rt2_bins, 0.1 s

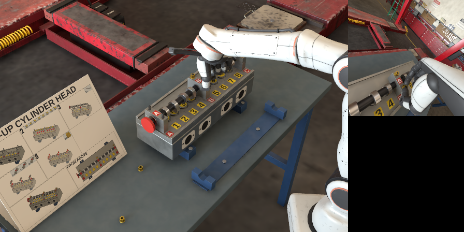R 452 -413 188, -1 0 -100, -12 -99 1, 0, tips 24 49 155, 27 78 156, 9 63 98, -14 59 87, -31 57 79. Base. Camera 478 805 1178, 5 -73 -68, -100 -7 0

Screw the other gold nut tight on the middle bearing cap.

0 128 128 128 128 128 128 245 128 126 128 127 130 128 128 128 128 128 128 128 128 128 128 128 128 128
